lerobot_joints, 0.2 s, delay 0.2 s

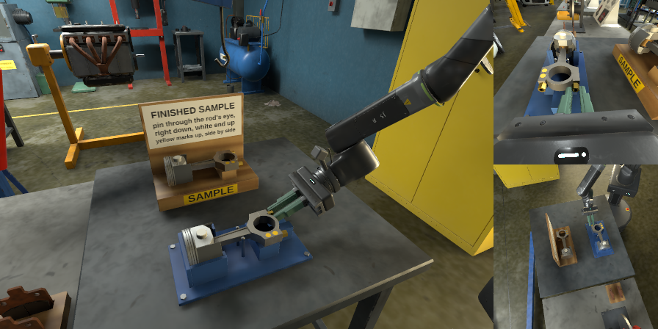R joints 35 50 85 88 52 45, 621 -177 55, 79 41 -45, 51 -85 11, 14. Torso joints 418. Base. Camera 628 290 465, 11 -85 -52, -99 -13 1
{"j1.pos": 34.7, "j2.pos": 49.8, "j3.pos": 85.5, "j4.pos": 88.4, "j5.pos": 52.1, "j6.pos": 44.9, "grip.pos": 13, "t1.pos": 417.8, "forward.pos": 0.0, "left.pos": 0.0, "turn_left.pos": 0.0}

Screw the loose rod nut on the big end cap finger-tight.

{"j1.pos": 36.8, "j2.pos": 58.0, "j3.pos": 72.0, "j4.pos": 76.9, "j5.pos": 75.0, "j6.pos": 99.1, "grip.pos": 8, "t1.pos": 417.8, "forward.pos": 0.0, "left.pos": 0.0, "turn_left.pos": 0.0}
